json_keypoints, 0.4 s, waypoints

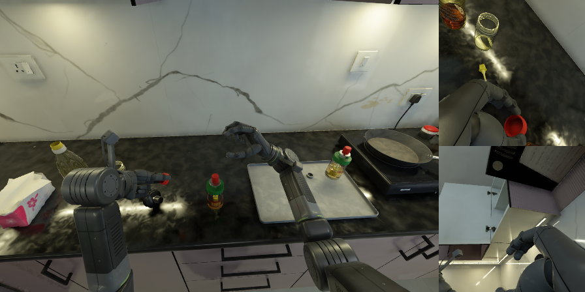R 500 -56 276, -24 97 0, 44 11 89, 50, tips 15 14 124, 23 79 126, 6 79 125, -10 40 66, -21 39 60. L 448 151 193, 43 -72 -54, -46 -69 56, 27, tips 15 -24 125, 24 -65 126, 6 -68 125, -10 -42 56, -22 -41 51. Base. Head -3 40. Camera 77 -4 624, 76 -4 -64, -5 -100 0
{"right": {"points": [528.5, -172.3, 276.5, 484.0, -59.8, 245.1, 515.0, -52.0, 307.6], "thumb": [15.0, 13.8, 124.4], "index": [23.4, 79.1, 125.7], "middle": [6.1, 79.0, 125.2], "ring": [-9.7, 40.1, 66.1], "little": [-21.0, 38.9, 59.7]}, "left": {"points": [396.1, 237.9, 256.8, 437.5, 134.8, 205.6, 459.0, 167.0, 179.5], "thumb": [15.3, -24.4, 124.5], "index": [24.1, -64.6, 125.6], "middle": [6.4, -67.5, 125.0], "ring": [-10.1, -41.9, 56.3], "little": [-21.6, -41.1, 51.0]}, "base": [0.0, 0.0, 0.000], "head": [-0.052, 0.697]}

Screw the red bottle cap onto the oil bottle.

{"right": {"points": [528.4, -172.6, 276.6, 483.9, -60.0, 245.2, 515.0, -52.2, 307.8], "thumb": [15.1, 14.3, 124.4], "index": [23.3, 79.1, 125.7], "ring": [-9.7, 40.1, 65.8], "little": [-21.7, 39.0, 59.2]}, "left": {"points": [412.4, 201.9, 257.6, 452.0, 87.5, 260.8, 472.6, 98.5, 239.0], "thumb": [17.8, -42.2, 120.4], "index": [22.4, -54.5, 122.5], "middle": [6.2, -62.2, 123.2], "ring": [-10.5, -41.7, 56.6], "little": [-20.9, -40.3, 51.5]}, "head": [-0.050, 0.695]}
